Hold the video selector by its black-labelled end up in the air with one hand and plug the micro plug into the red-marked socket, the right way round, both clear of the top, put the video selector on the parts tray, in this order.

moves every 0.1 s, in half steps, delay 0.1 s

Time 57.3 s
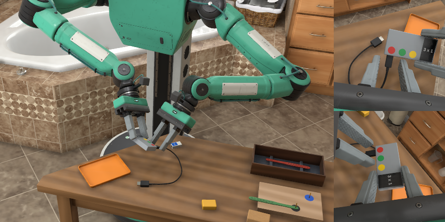C534 R487698505528559425436454439041e396628588 L500703503447569450430498571032e614676567

L510484513
R497498502 L520470522500500500503
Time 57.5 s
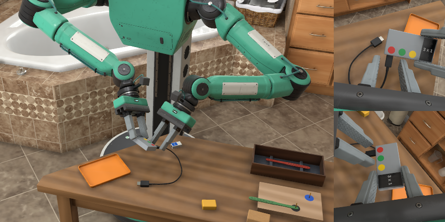C534 R487698505528559425436454439041e396628588 L501703503447569450430498571032e614676567

R488498502503502495500 L530456532
R476502499507506489500 L534446537500500500509
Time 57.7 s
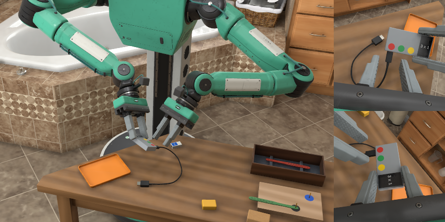C534 R487698505529559425436454439041e396629588 L503699505447569450430498571035e617674568

R452508494514510482500 L537444537
R431514491519512475500e455508520 L534448537499500498505
